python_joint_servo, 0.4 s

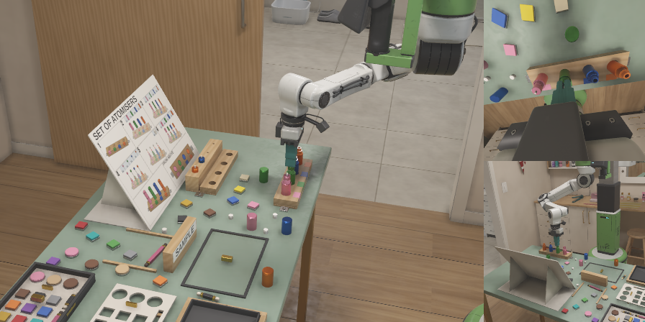R joints 76 67 -114 136 57 -91 61, 672 -59 897, 0 0 -100, 6 -100 0, 2. Torso joints 495. Base. Camera 307 1515 1804, 27 -83 -49, -95 -32 2
arm.servo_j([1.322, 1.168, -1.996, 2.373, 0.996, -1.587, 1.070])
arm.gripper.move(0.002)
torso.move(0.495)
base.move(0.000, 0.000, 0.000)

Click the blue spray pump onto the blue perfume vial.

arm.gripper.move(0.024)
